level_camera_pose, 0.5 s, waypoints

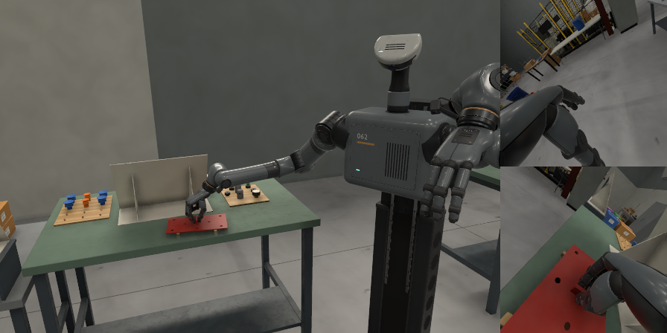R -250 659 1429, -2 100 -1, -99 -2 -13, 2, tips 16 37 123, 24 56 125, 6 56 124, -13 40 60. L 344 266 622, 0 100 0, 72 0 69, 96, tips 17 13 122, 29 -106 123, 6 -107 125, -18 -107 121. Base. Camera 692, -1 29 96, 100 4 0
R438665607498600499401498487002t500500500i500500500m500500500r500500500 L586566406500600500572500569096t500500500i500500500m500500500r500500500 B500500500

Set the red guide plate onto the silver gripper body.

R439656604499600499402499483000t503522490i499487495m500488495r500501498
